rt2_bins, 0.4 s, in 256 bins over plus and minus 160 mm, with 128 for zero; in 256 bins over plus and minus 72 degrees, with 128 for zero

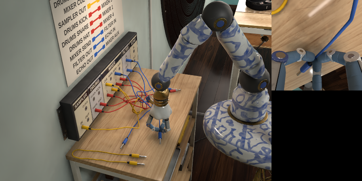R 393 144 22, 0 0 -100, -91 -42 0, 3, tips 0 -13 134, 9 5 132, -4 3 134. Base. Camera 90 1079 896, 33 -76 -56, -93 -37 -5

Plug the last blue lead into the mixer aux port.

0 128 128 134 128 128 128 255 128 129 127 127 128 128 129 127 127 128 128 128
